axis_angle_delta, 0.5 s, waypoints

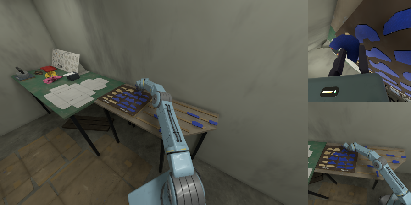R 888 -111 74, 69 10 -71, -70 -12 -70, 33. Head -26 38. Camera 17 147 620, 71 -35 -62, -44 -90 0

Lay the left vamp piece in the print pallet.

position: 3.9 -0.3 -0.9; rotation: -0.86 -0.12 0.50 52.7; gripper: 3.1
